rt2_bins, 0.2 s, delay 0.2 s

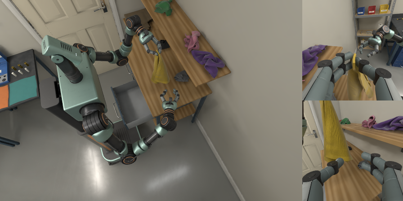R 526 -123 1164, 43 88 -19, 90 -44 -1, 37, tips 0 -27 146, 12 26 147, -12 26 146. L 524 73 1333, 32 -86 -39, -95 -27 -18, 0, tips 0 10 146, 12 -8 148, -12 -4 147. Base. Camera 277 -608 2148, 10 43 -90, 93 -35 -6

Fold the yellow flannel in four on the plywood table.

0 126 129 112 119 105 137 180 128 128 128 128 128 128 128 128 128 127 129 127 134 124 127 255 128 128 128 128 128 128 128 128 128 128 128 128
